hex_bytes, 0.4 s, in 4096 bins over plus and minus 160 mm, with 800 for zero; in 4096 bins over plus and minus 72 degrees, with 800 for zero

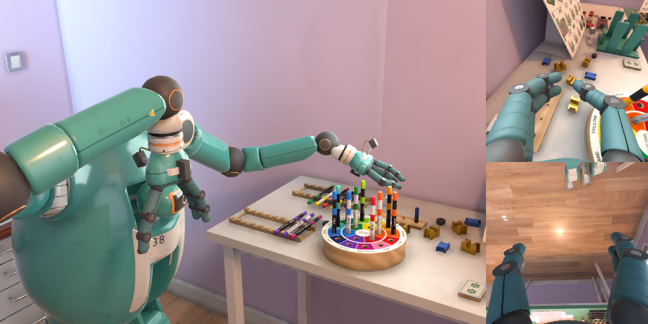R -143 430 893, 0 100 0, 60 1 80, 126, tips 0 -75 146, 12 74 147, -12 74 147. L 419 617 1517, 83 45 -33, -37 1 -93, 16, tips 0 17 145, 12 -16 146, -12 -16 147. Base. Camera 764, -2 33 94, 100 5 0

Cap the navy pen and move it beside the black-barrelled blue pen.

8008008008008008000008008008008008008008008008005ED6C1A178FD82E777DFE800800800800800800800800800800800800
